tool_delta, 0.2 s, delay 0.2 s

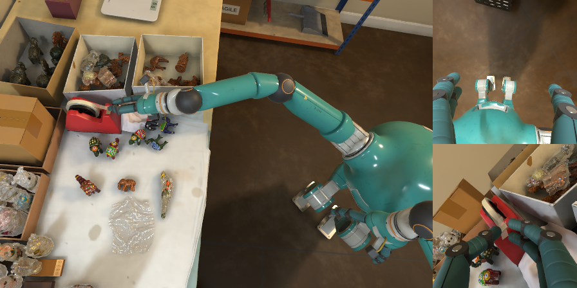R -214 732 437, -92 38 9, 31 60 74, 9, tips 0 -14 145, 12 13 147, -12 12 147. L 455 694 76, 0 100 0, -65 0 76, 126, tips 0 75 145, 12 -74 147, -12 -74 147. Camera 825, 11 91 41, 99 -12 0

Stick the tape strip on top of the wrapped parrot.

R501500500500500500491t500508500i500492500m500492500
